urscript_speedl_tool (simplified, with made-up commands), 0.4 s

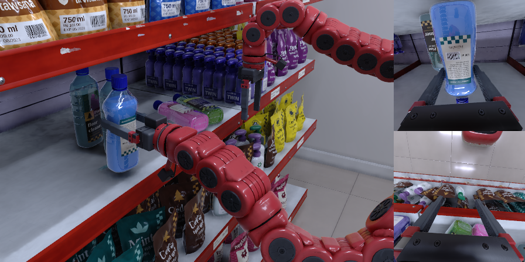R 163 408 1092, 0 100 0, -52 0 -86, 80. L -173 323 812, -76 -3 65, -65 0 -76, 68. Camera 467, 0 40 92, 100 0 0

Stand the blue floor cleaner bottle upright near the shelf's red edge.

right: speedl(in_tool([0.000, 0.000, 0.000, 0.00, 0.00, 0.00]), a=5)
right: rq_move(0)
left: speedl(in_tool([0.006, 0.223, -0.022, -0.22, 0.04, -0.01]), a=5)
left: rq_move(61)
